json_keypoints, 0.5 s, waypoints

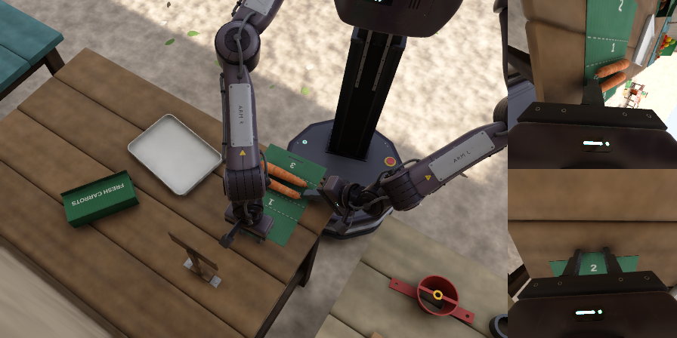R 604 -204 12, 0 0 -100, -21 -98 0, 41. L 454 -86 16, -16 -76 -63, -15 -62 77, 0. Base. Camera 984 -43 1082, -46 -17 -87, -29 96 -3
{"right": {"points": [603.7, -204.1, 132.0, 610.2, -174.0, 12.1, 597.3, -233.8, 12.0]}, "left": {"points": [473.6, 5.2, 91.8, 452.9, -91.7, 23.5, 455.8, -79.4, 8.0]}, "base": [0.0, 0.0, 0.000]}

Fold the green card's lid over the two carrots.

{"right": {"points": [598.7, -203.2, 159.9, 605.1, -173.6, 40.1, 592.8, -230.9, 39.7]}, "left": {"points": [472.9, 5.9, 88.1, 451.8, -90.0, 18.5, 454.6, -77.5, 3.2]}}
